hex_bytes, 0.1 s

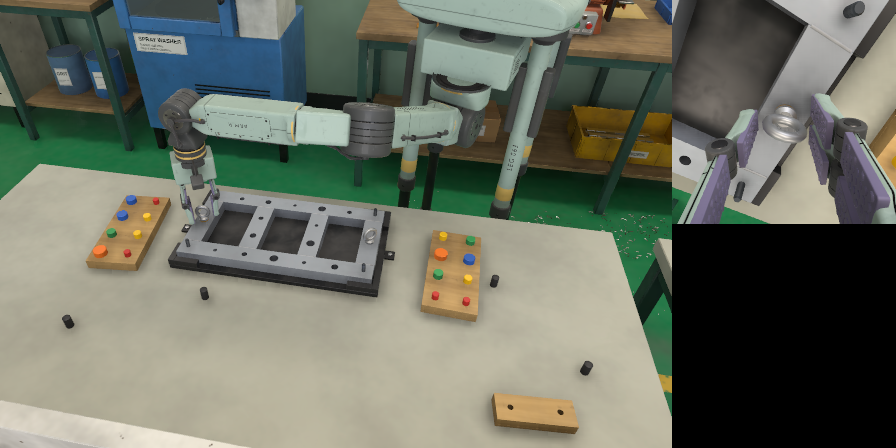R -295 740 901, 0 100 0, -95 0 -32, 41. Base. Camera 806, 0 66 76, 100 -1 0

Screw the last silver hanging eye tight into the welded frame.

80080080080A7F659BFCA800800800
